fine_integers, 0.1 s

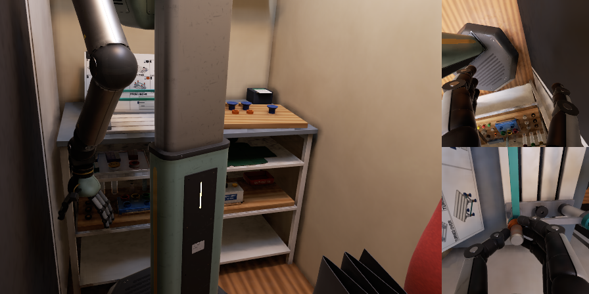R 615 -36 971, -1 0 -100, -94 34 1, 19, tips 0 -18 144, 23 13 145, 0 20 146, -23 14 145. L 75 251 671, 0 2 -100, 66 75 1, 126, tips 0 76 145, 23 -74 147, 0 -74 147, -23 -74 147. Base. Camera -929 575 1301, 71 -61 -35, -63 -78 6
61509,-3625,97094,18053,-25631,-66,1931,0,-1750,14421,2303,1252,14517,0,1950,14553,-2303,1372,14529,7474,25135,67058,-11113,-29266,-310,12610,0,7572,14487,2303,-7405,14655,0,-7405,14655,-2303,-7405,14655,0,0,0

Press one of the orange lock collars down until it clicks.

61553,-3534,98231,18062,-25684,-22,2213,0,-1898,14421,2303,1503,14516,0,2199,14603,-2303,1625,14528,7478,25150,67054,-11113,-29266,-309,12610,0,7576,14485,2303,-7410,14652,0,-7410,14652,-2303,-7410,14652,-3,4,4
